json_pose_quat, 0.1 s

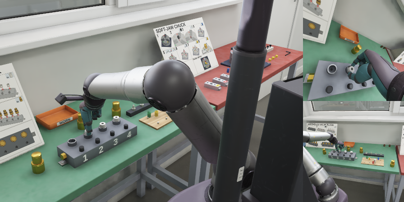R 508 243 68, 0 1 -100, 99 -15 0, 12, tips 15 27 124, 15 63 126, 7 44 65, -10 42 58, -22 41 53. Base. Camera -397 541 644, 77 -47 -44, -51 -86 2
{"arm": {"position": [0.508, 0.243, 0.068], "rotation": [0.004, -0.760, -0.650, -0.004], "gripper": 0.012, "thumb": [0.015, 0.027, 0.124], "index": [0.015, 0.063, 0.126], "middle": [0.007, 0.044, 0.065], "ring": [-0.010, 0.042, 0.058], "little": [-0.022, 0.041, 0.053]}, "base": [0.000, 0.000, 0.000]}

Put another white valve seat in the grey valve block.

{"arm": {"gripper": 0.021, "thumb": [0.015, 0.021, 0.124], "index": [0.015, 0.071, 0.126], "middle": [0.007, 0.045, 0.069], "ring": [-0.009, 0.040, 0.061], "little": [-0.022, 0.040, 0.057]}}
